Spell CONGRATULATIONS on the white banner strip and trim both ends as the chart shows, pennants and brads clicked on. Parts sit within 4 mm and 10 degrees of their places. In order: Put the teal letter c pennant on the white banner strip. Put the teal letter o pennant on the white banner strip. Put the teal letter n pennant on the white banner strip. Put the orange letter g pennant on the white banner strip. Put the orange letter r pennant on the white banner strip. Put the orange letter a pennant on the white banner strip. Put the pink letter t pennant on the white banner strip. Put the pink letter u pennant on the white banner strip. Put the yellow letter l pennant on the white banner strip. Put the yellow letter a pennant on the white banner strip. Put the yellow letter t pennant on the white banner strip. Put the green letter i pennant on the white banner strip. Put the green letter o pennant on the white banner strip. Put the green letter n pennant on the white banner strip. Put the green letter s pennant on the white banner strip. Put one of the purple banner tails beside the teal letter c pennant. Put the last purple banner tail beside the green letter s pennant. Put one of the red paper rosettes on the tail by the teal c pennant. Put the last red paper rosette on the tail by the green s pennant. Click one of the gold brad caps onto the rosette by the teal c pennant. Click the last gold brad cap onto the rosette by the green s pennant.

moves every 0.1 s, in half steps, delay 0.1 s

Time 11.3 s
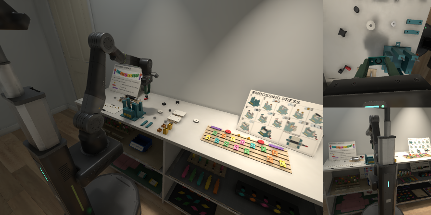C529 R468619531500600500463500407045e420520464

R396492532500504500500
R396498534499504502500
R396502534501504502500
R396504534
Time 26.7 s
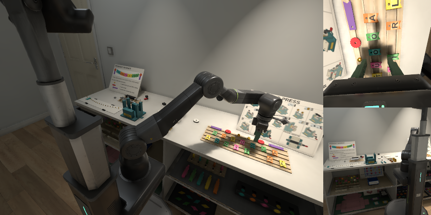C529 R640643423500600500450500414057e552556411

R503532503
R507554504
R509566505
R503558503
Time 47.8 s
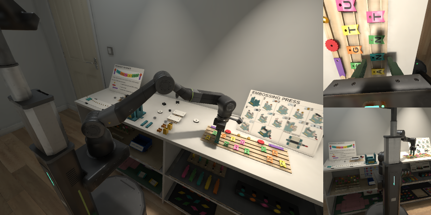C529 R591651434500600500454500411057e503562434

R496516499
R496530499498502499500
R496534499
R496528499500500500500
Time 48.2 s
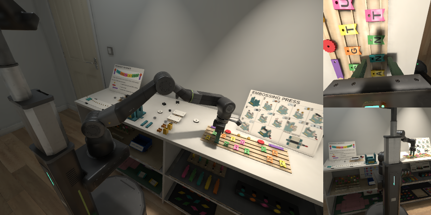C529 R590655434500600500453500412057e503564434

R496518499
hold
hold
R498496499500500500460
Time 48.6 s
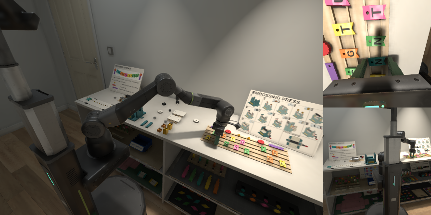C529 R590660434500600500453500412057e504565435

R498496499500500500460
R498498499500500500460
hold
R498498499500500500460
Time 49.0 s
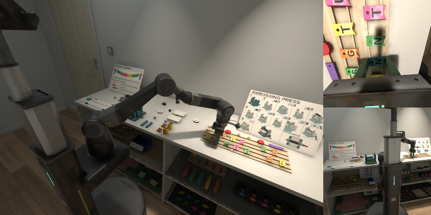C529 R590659434500600500453499412045e504566435

R498498499500500500490
R498496499500500500490
R498484499500500500490
R498470499
R496462499
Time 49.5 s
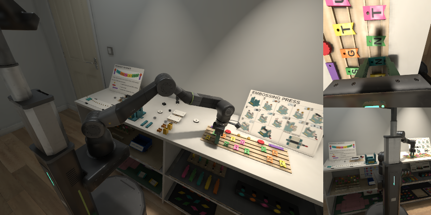C529 R590658434499600500453499412045e504565435

R496466499
R498478499
hold
hold
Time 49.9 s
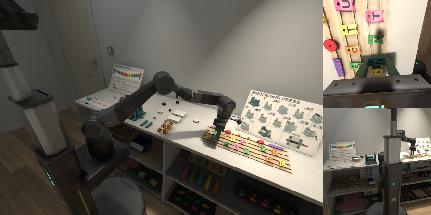C529 R590652434499600500453499412045e503563434

hold
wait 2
R481490507501500498500
R462484519
R438474531
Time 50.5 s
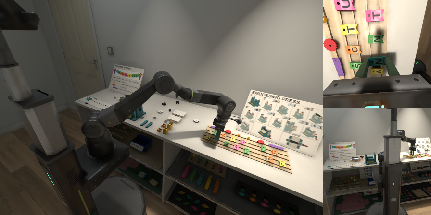C529 R589652435500600500453500412045e502561434

R419470540
R406466547
R404468549
R402468550
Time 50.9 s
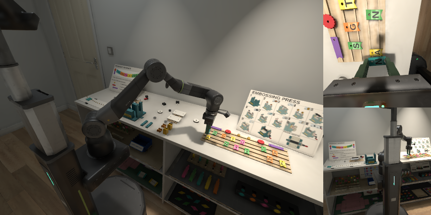C529 R573646443501600500453500412045e489546438

R402468550
R402470550
R402472550
R400474550
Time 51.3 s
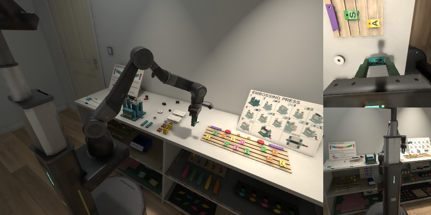C529 R552639455501600500453500412045e473533441

R400474550502502501500
R401474552
R401474552
R400474550499500502500
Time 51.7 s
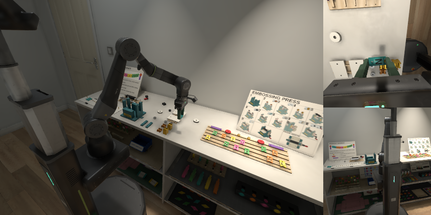C529 R531634466501600500453501412045e457523443

R400474550
R401476552
R401476552
R402474550
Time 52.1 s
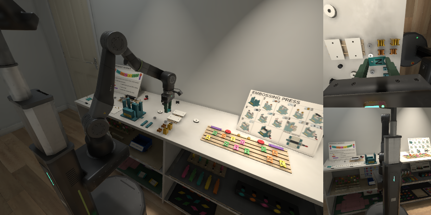C529 R509629477500600500452500412045e441517442

R402474550502502501500
R401476552
R401478552
R401480552
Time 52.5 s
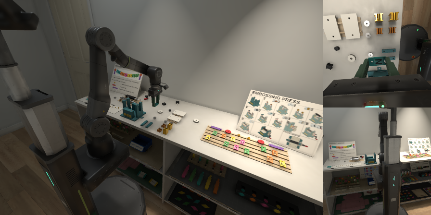C529 R487624488501600500452500412045e428513439

R401482552
R401484552499502502500
R401488552
R401492554
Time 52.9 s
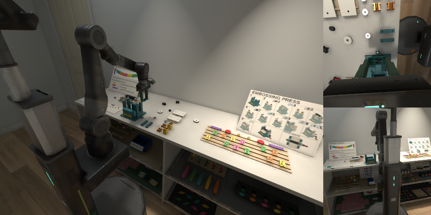C529 R466620500501600500451500413045e420512436

R401494554
R401496554
R401498554
R399500554
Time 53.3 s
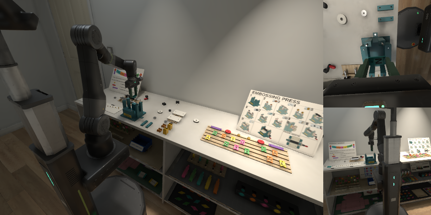C529 R444619511501600499451500413045e415512438

R399504554501502502500
R401510554
R402514555
R402518555
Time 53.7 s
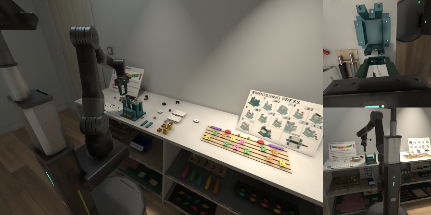C529 R422620523500600500450500413045e410513445

R403522553
R403526553
R403530553
R405536551
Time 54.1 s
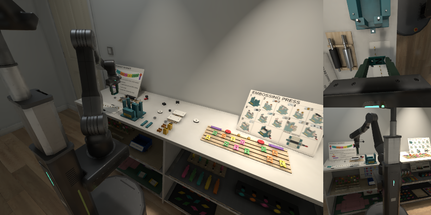C529 R401624534500600500450500413045e402517455

R406538549502502501500
R405538551
R405536551
R408538550
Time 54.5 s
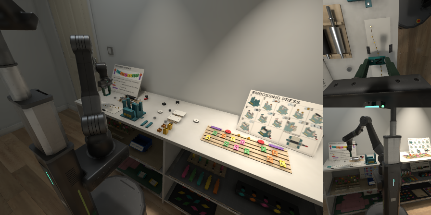C529 R380633545501600500449500414045e391524468

R408538550
R408538550
R408538550
R408538550
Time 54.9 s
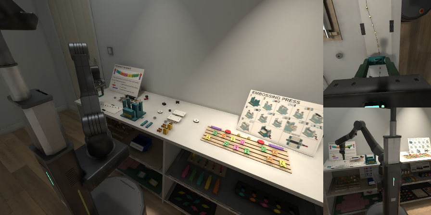C529 R359641556501600500449500414045e379535479

R408536550
R411536546
R416534542
R435526532
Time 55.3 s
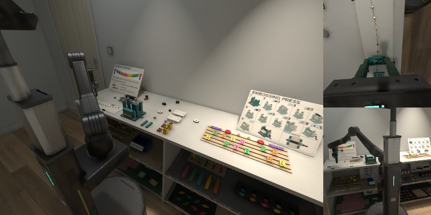C529 R339649567501600500449500414045e367550489

R459518522
R481508509
R493500502
hold
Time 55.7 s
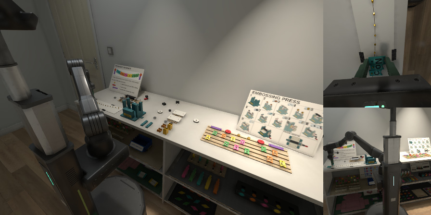C529 R328654572501600500449500414045e361559493

hold
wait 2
R505498497
hold
R505498497
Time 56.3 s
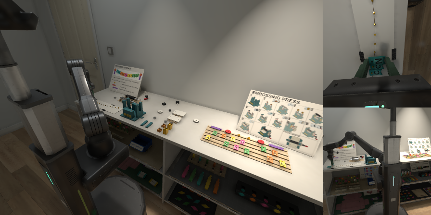C529 R328654572500600500449500414045e361559493

hold
hold
hold
R492504500
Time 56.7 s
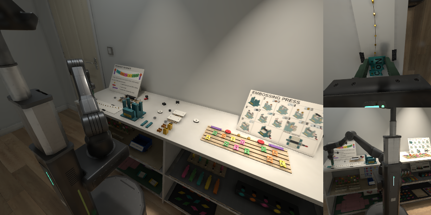C529 R329654572500600500449500414045e361559493

R485510502498502501500
R485514502
R492516500
R496518499502500501500
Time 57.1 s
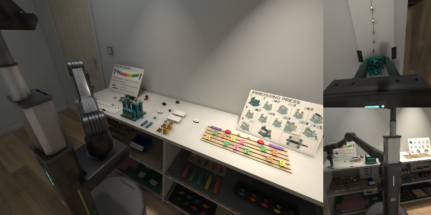C529 R326657573500600499449499414045e360562494

R501516498
R501518498
R501522498
R501524498
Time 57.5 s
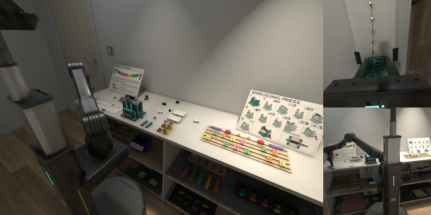C529 R326661573500600500449500414045e359564495

R501526496
R501514496
R501504496
R503500497
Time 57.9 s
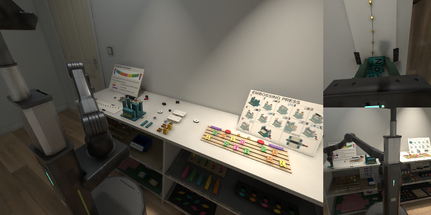C529 R326661573500600500449500414045e359564495

R503498497
hold
R501496496
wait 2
R501498498
R501500498501500498512
hold
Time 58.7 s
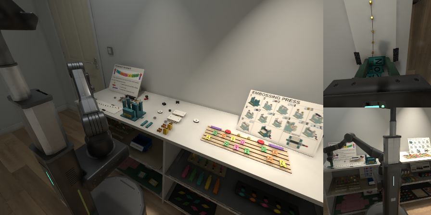C529 R326661573499600500449499414045e359564495

hold
R501500498500500500500
hold
hold
R502494499
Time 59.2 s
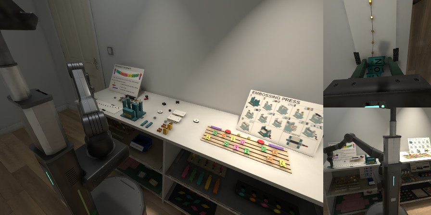C529 R326662573500600500449499414057e359565495

R502480499
R503464497
R510458494
R519460491
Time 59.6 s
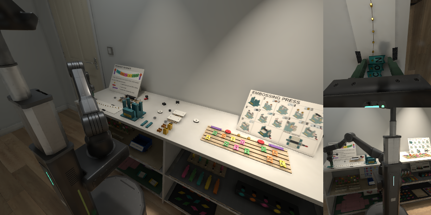C529 R326658573500600500449500414057e359563494

R536468483
R550472476
R569470467
R586466459
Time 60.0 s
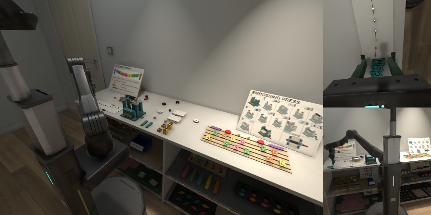C529 R333651570500600500449500414057e364554491

R594462457
R594462457
R595462455
R595462455
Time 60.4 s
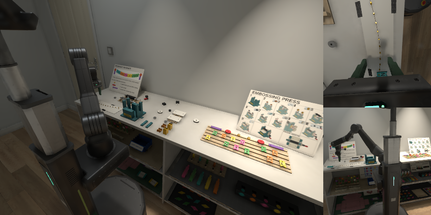C529 R353643561499600500449500414057e376540483

R595462455
R594462457
R594462457
R595462455
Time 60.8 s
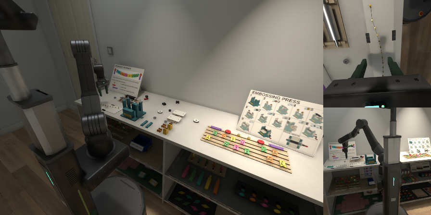C529 R374635552499600500449500414057e388529474

R597462456
R597462456
R595464455
R595468455
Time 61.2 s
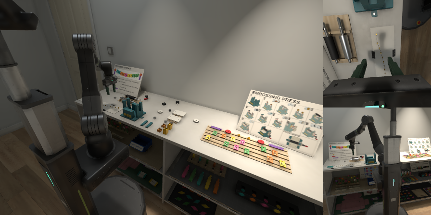C529 R395627543499600500449500414057e399521463

R597472456
R599476456
R599480454
R599482454
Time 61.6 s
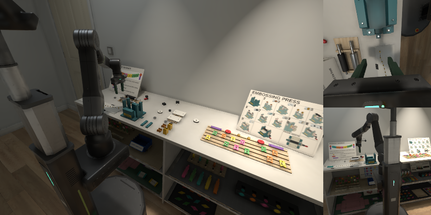C529 R416621533499600500449499414057e407516454

R601488455499498498500
R601492455
R599496454
R601498455
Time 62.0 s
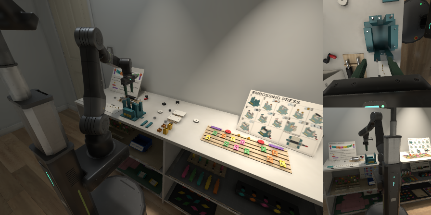C529 R438619523500600499449499414057e414514447

R601500455
R601502455
R599506454
R599510454
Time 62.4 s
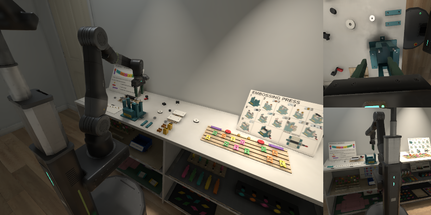C529 R460619513499600500449499414057e420513444

R601512455
R601512457
R599514456
R599518456
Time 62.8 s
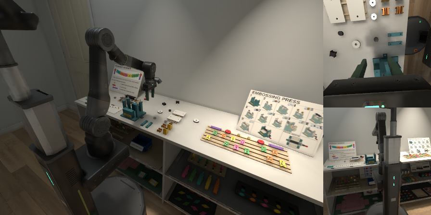C529 R481621504499600500449499414057e428515445

R599522456
R599522456
R599522456
R597522456
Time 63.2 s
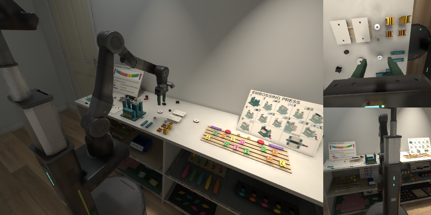C529 R503625494499600500450499414057e440518448

R597524456501498498500
R597522456
R597522456
R595522455
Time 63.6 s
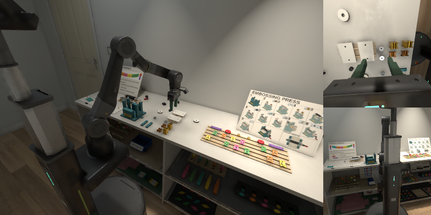C529 R525631484500600500450500413057e454524450

R595522455
R597522456
R595522455
R595522455
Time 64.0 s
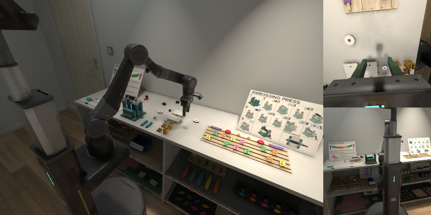C529 R546636475500600500450500413057e469533450

R595524455
R594526457
R592528457
R590530458
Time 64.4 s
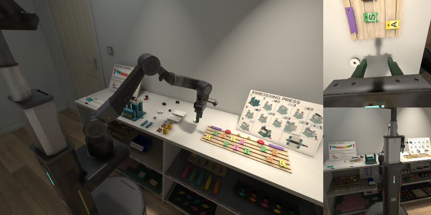C529 R568642465500600500450500413057e485545448

R588532459
R581532462
R562526469
R541518480
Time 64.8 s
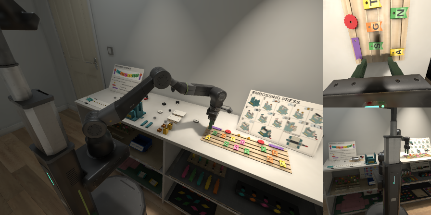C529 R588649456499600500450500413057e500562445

R519506491
R503500497
hold
hold
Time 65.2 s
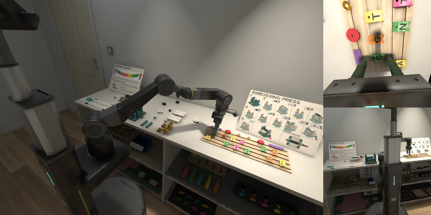C529 R593652453500600500450500413057e504569444

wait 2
R496498501
hold
R496496501
hold
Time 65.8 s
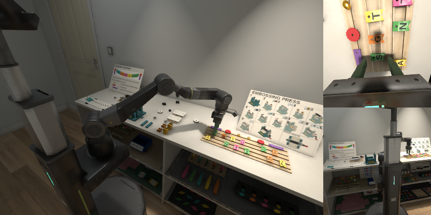C529 R593652454500600500450500413057e504569444

hold
hold
B500495500
B499484500
B499471499
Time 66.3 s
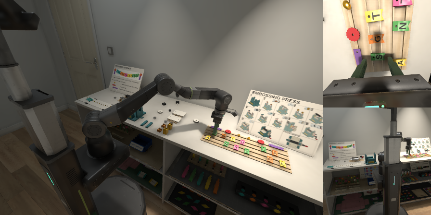C529 R593651453500600500450500413057e504569444

B499467499
B499475499
hold
hold
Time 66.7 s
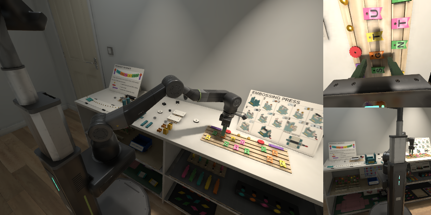C529 R605652446500600500450500413057e515569437

hold
hold
hold
hold
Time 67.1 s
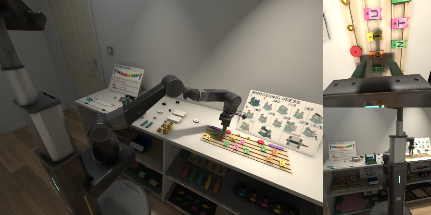C529 R604651446500600500450500413057e514568437

hold
R501514498
R505530497
R505534497
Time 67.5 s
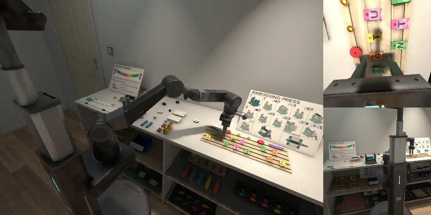C529 R604653446500600500450500413057e515569437

R501528498
R498516499
hold
hold
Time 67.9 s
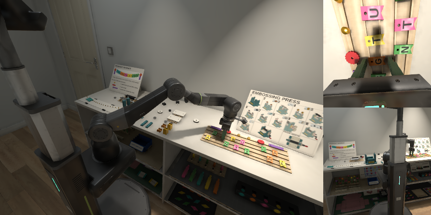C529 R605659446500600500450500413057e517573437

R496498499500500500460
R498498499500500500460
R498496499500500500460
hold
R496498499500500500460
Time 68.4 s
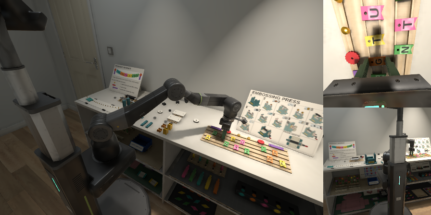C529 R605659446500600500450500413045e517573437

R498498499500500500490
R498496499500500500490
R498484499500500500490
R498470499
